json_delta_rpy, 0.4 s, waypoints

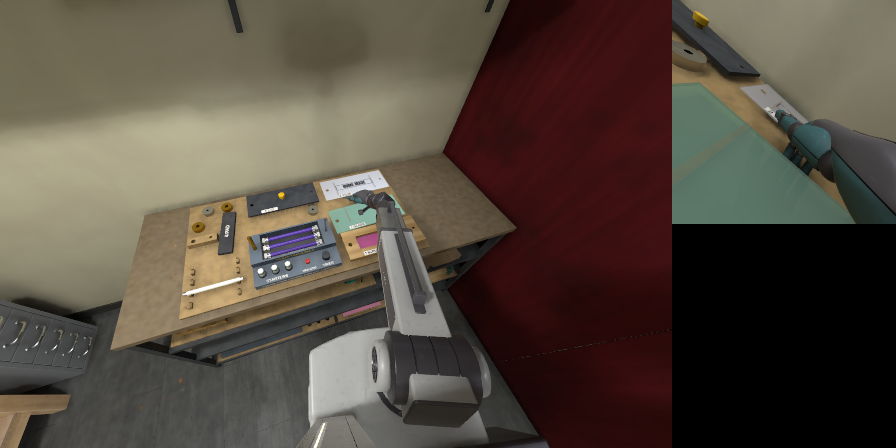R 749 -19 829, 21 7 -98, 93 30 22, 0, tips 65 96 80, 22 64 103, 5 64 108, -12 61 103, -33 87 105. Base. Camera 28 164 1658, 60 -6 -80, -9 -100 0

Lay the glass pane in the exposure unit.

{"arm": {"position": {"x": -18.2, "y": -5.1, "z": 1.5}, "rotation": {"roll": -2.5, "pitch": 7.3, "yaw": -0.1}, "thumb": {"thumb_x": 0.0, "thumb_y": 0.1, "thumb_z": -0.1}, "index": {"index_x": -0.1, "index_y": -1.4, "index_z": -0.2}, "middle": {"middle_x": 0.0, "middle_y": 0.1, "middle_z": 0.2}, "ring": {"ring_x": 0.1, "ring_y": -1.3, "ring_z": -0.7}, "little": {"little_x": 0.0, "little_y": -0.1, "little_z": 0.0}}, "base": {"forward": -0.2, "left": -0.1, "turn_left": 0.0}}
